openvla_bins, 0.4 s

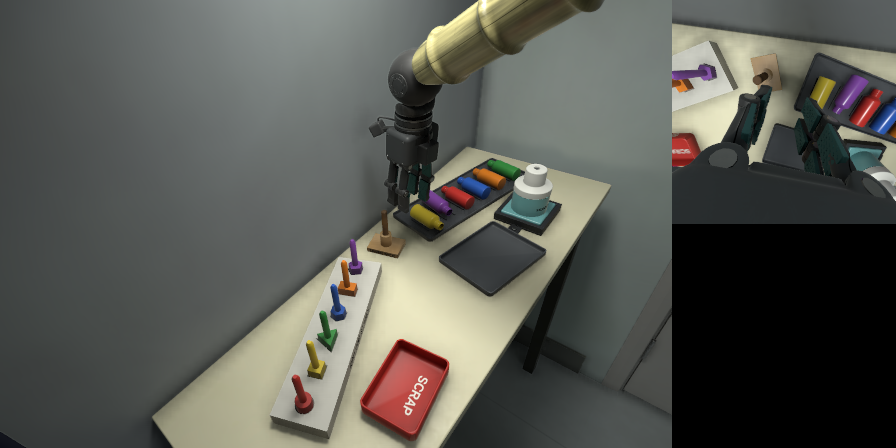R 143 -59 783, 7 75 66, 79 -44 42, 42. Camera 1397, -13 -77 -63

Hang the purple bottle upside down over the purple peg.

167 93 177 124 146 135 96
